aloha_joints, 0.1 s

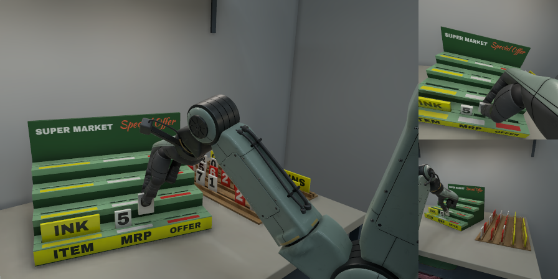R joints -39 5 130 -17 -89 49, 501 300 106, 14 38 -91, 98 -17 9, 0, tips 19 41 149, 23 60 150, 8 54 76, -13 52 67. Torso joints 633. Base. Camera -169 424 416, 90 -35 -27, -36 -93 3
[-0.683, 0.080, 2.268, -0.291, -1.562, 0.854, 0.00, 0.019, 0.041, 0.149, 0.023, 0.060, 0.150, 0.008, 0.054, 0.076, -0.013, 0.052, 0.067, 0.633, 0.000, 0.000, 0.000]

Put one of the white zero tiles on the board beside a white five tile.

[-0.679, 0.056, 2.241, -0.262, -1.501, 0.845, 0.00, 0.022, 0.057, 0.144, 0.024, 0.052, 0.146, 0.008, 0.053, 0.077, -0.013, 0.052, 0.067, 0.633, 0.000, 0.000, 0.000]
